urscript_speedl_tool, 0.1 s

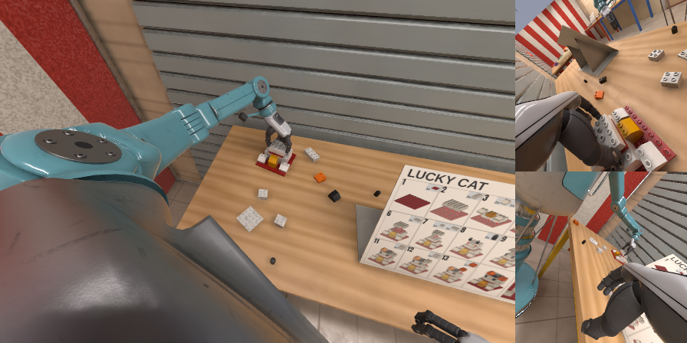R 355 507 -45, -10 98 14, -57 -17 81, 60, tips 15 10 125, 21 84 126, 4 85 125. L 79 510 517, 0 100 0, -88 0 48, 40, tips 16 -9 124, 15 -83 125, 6 -45 63. Base. Head 45 52. Camera 587, 0 79 61, 100 0 0

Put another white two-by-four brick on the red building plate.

speedl(in_tool([0.000, 0.000, 0.000, 0.00, 0.00, 0.00]), a=5) # right
rq_move(97) # right
set_thumb([0.000, 0.000, 0.000]) # right
set_index([0.000, 0.000, 0.000]) # right
set_middle([0.000, 0.000, 0.000]) # right
speedl(in_tool([0.000, 0.000, 0.000, 0.00, 0.00, 0.00]), a=5) # left
rq_move(190) # left
set_thumb([0.000, 0.000, 0.000]) # left
set_index([0.000, 0.000, 0.000]) # left
set_middle([0.000, 0.000, 0.000]) # left
set_base([0.000, 0.000, 0.00])
set_head([0.00, 0.00])
